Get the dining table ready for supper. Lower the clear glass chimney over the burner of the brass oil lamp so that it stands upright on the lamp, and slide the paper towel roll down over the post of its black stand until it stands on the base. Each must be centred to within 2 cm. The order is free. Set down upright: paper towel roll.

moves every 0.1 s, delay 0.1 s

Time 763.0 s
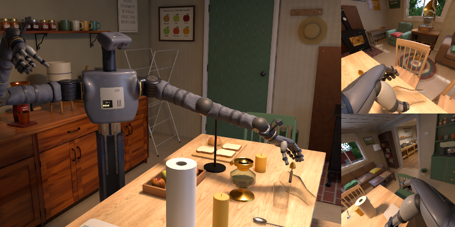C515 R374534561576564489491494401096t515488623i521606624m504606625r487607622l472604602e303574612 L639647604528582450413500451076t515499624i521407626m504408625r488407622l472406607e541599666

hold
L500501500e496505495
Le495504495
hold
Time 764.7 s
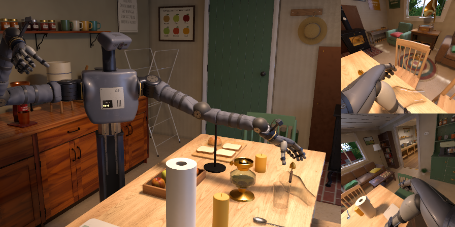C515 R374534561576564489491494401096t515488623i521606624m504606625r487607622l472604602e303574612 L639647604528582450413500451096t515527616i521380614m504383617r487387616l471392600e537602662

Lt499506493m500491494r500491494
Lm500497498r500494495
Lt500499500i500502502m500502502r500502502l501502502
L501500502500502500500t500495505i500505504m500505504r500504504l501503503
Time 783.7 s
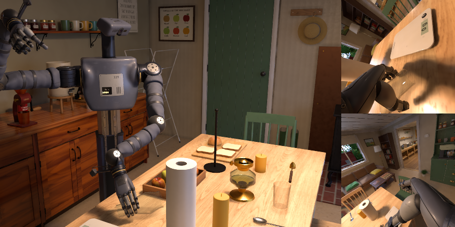C515 R374517561576564489491494401096t515488623i521606624m504606625r487607622l472604602e302556612 L453681558530595507477500597079t515500625i521406626m504406625r487405621l473404607e479616643

Li500503500l500503501
Lt500495500i500504500m500505500r500506500l500506502
Li500503500m500505500r500506500l500509501
Lt500496500i500503500m500505500r500505500l500508501
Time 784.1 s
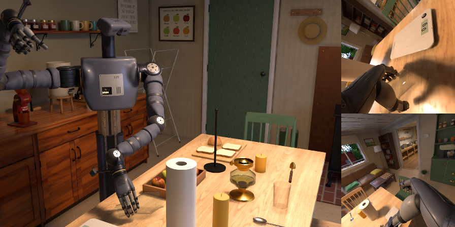C515 R374517561576564489491494401096t515488623i521606624m504606625r487607622l472604602e302556612 L453681558530595507477500597070t515495625i521409626m504412625r487412621l473410609e479616643

Lt500496500i500503500m500505500r500505500l500506500
Lt500496500i500503500m500505500r500505500l500498500
Lt500496500i500503500m500505500r500505500
Lt500496500i500503500m500505500r500505500
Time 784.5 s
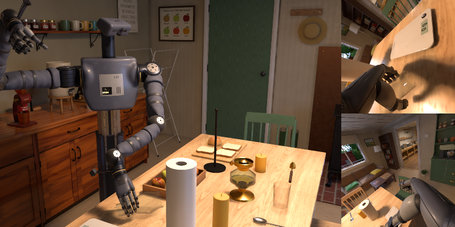C515 R374517561576564489491494401096t515488623i521606624m504606625r487607622l472604602e302556612 L453681558530595507477500597060t515491625i521413626m504418626r488418621l473415609e479616643

Lt500496500i500503500m500505500r500505500
Lt500496500i500503500m500505500r500505500
Lt500501500i500503500m500505500r500499500
Li500504500m500505500r500499500
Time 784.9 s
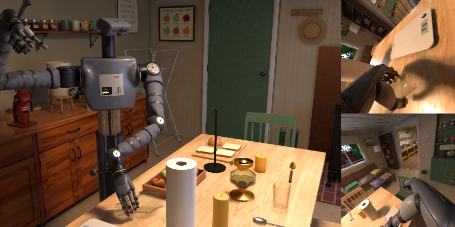C515 R374517561576564489491494401096t515488623i521606624m504606625r487607622l472604602e302556612 L453681558530595507477500597053t515488625i521416626m504424626r487422621l473413609e479616643

Li500504500m500501500
Li500504500
Li500505500
Li500505500
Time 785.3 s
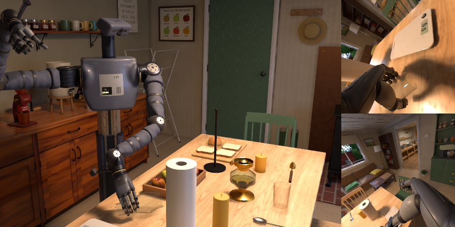C515 R374517561576564489491494401096t515488623i521606624m504606625r487607622l472604602e302556612 L453681558530595507477500597052t515490625i521422626m504425626r487421621l473413609e479616643

Li500506500
Li501506500
Li501506500
Lt500494499i500503499m500502499l500501500
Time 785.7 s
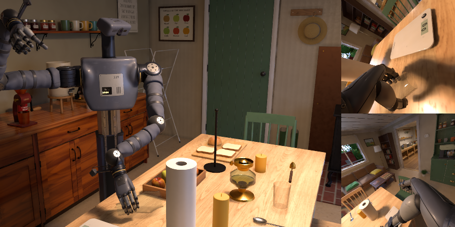C515 R374517561576564489491494401096t515488623i521606624m504606625r487607622l472604602e302556612 L453681558530595507477500597049t515490625i521427626m504425626r487421621l473413609e479616643

Lt501484498i499506498m500505498r500502500
Lt501475496i499510497m500507498r500503500l500502500
Lt501476496i500512497
Lt501476496i500514497m500508498r500503500l500502500
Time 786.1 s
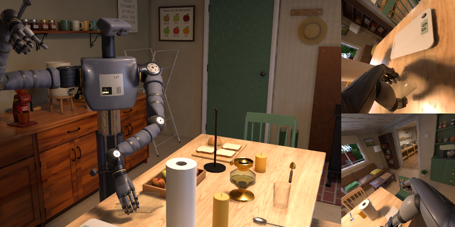C515 R374517561576564489491494401096t515488623i521606624m504606625r487607622l472604602e302556612 L453681558530595507477500597046t516487624i521427625m504426625r487422622l473416609e479616643

hold
Ll500502500
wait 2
L500497500499500503500r500503499l500502500
L500492500498500508500
L501488501497500512500
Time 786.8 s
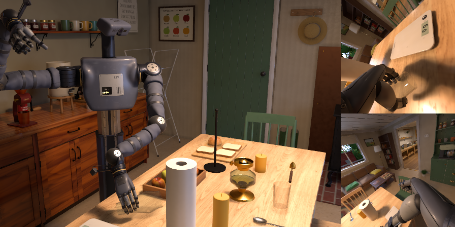C515 R374517561576564489491494401096t515488623i521606624m504606625r487607622l472604602e302556612 L453680558525597506477500597046t516487624i521427625m504427625r487423621l473419609e482616644

L502485501497500515500
L503483501496500517500l500502500
L502483500496500517500
L502483501496500516500
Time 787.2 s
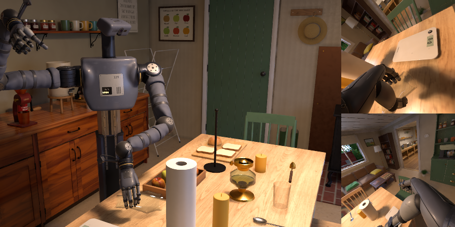C515 R374516561576564489491494401096t515488623i521606624m504606625r487607622l472604602e302556612 L453673558501600500477500597046t516487624i521427625m504427625r487423621l473420609e492619650

L503482501496500516500
L505482501497500517500t500476496l500502500e522500512
L506481501497500517500
L506481501496500516500
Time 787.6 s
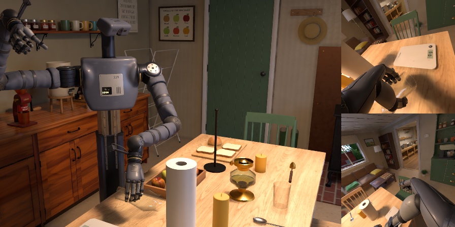C515 R374516561576564489491494401096t515488623i521606624m504606625r487607622l472604602e302556612 L454665558476597494477500597046t516488624i521427625m504427625r487423621l473422609e501619655

L506483502496500516500
L507483502496501516500
L508484502496500516500
L508486502496500517500
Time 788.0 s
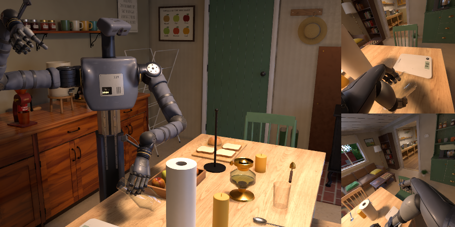C515 R374517561576564489491494401096t515488623i521606624m504606625r487607622l472604602e302556612 L456658559453588488477501597046t516488624i521427625m504427625r487423621l473422609e508620661

L508487503497500517500
L509488502496500516500
L510490502496500516500
L510491503497500517500
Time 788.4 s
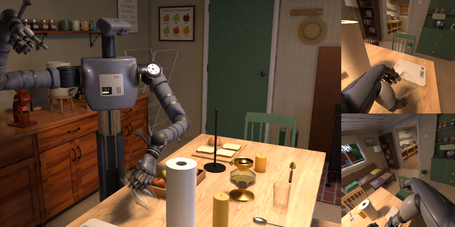C515 R374517561576564489491494401096t515488623i521606624m504606625r487607622l472604602e302556612 L459652559433573483477501597046t516488624i521427625m504427625r487423621l473422609e513620667

L510492503496500517500
L510494503496500516500
L511495502496500516500
L511497502497500517500
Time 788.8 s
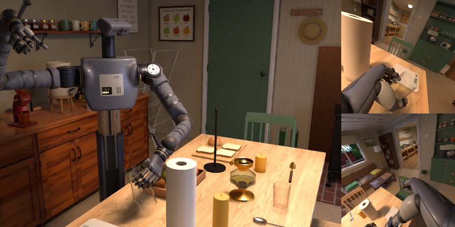C515 R374516561576564489491494401096t515488623i521606624m504606625r487607622l472604602e302556612 L462648560418553480477501597046t516488624i521427625m504427625r487423621l473422609e515621672

L511499503497500517500
L510499503496500517500
L510500503496500516500
L508501502496500515500
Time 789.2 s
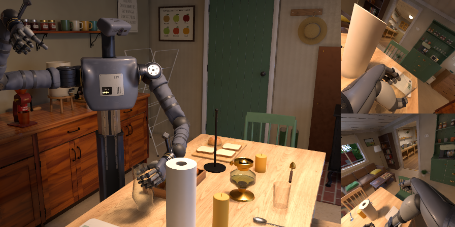C515 R374516561576564489491494401096t515488623i521606624m504606625r487607622l472604602e302556612 L467647561407529477477501597046t516488624i521427625m504427625r487423621l473422609e509627675

L506501502497500512500
L503501501498500508500
hold
hold
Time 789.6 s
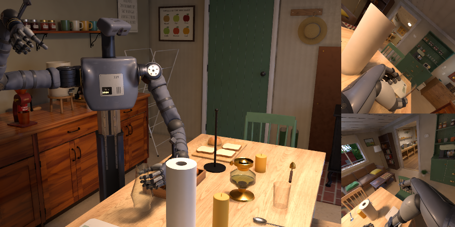C515 R374517561576564489491494401096t515488623i521606624m504606625r487607622l472604602e302556612 L468647562404517476476501597046t515488624i521427625m504427625r487423621l473422609e504629675

L500498501
L501489501
L503477501e517493505
L507463502500496500500
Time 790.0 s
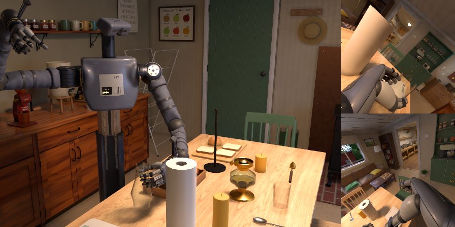C515 R374517561576564489491494401096t515488623i521606624m504606625r487607622l472604602e302556612 L469642562404517476476501597046t515488624i521427625m504427625r487423621l473422609e507628676

L511455504501491500500
L514456507501488500500
L516459507500487500500
L516465507500487501500
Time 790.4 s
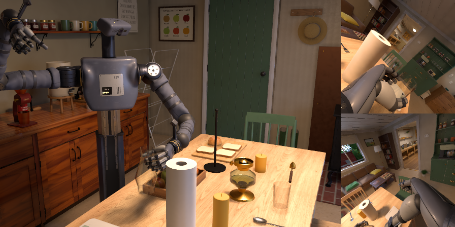C515 R374516561576564489491494401096t515488623i521606624m504606625r487607622l472604602e302556612 L475624564410518461460501592046t515488624i521427625m504427625r487423621l473422609e522620683

L515471507499489501500e519486514
L515474507499490501500e494511516
L516477507500489501500
L524475509500485501500
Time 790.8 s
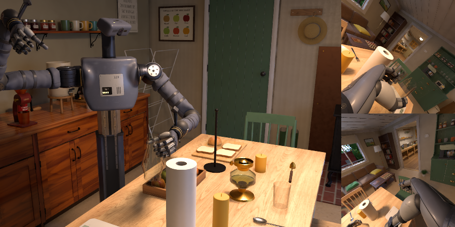C515 R374517561576564489491494401096t515488623i521606624m504606625r487607622l472604602e303556612 L482612566417517446446501584046t515488624i521427625m504427625r487423621l473422609e524621690

L531474511500482501500
L536476512501481500500
L537479512501481500500
L539482512500481500500
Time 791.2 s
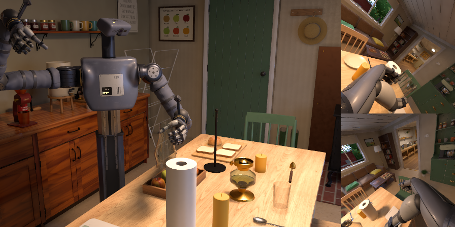C515 R374516561576564489491494401096t515488623i521606624m504606625r487607622l472604602e303556612 L498602571435517426425500566046t515488624i521427625m504427625r487423621l473422609e512630695

L540484513500481500500
L542486514500481501500
L544487514500482501500
L545488513501483500500
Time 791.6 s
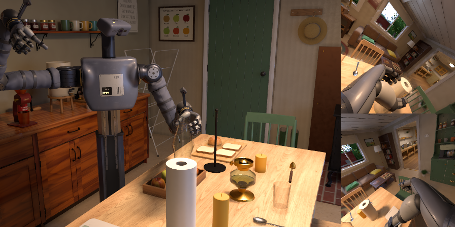C515 R374517561576564489491494401096t515488623i521606624m504606625r487607622l472604602e303556612 L517595577458516411409500542046t515488624i521427625m504427625r487423621l473422609e504634695

L542488512501485500500e499499496
L533491509500490500500
L523493506500494500500
L512496503500496500500
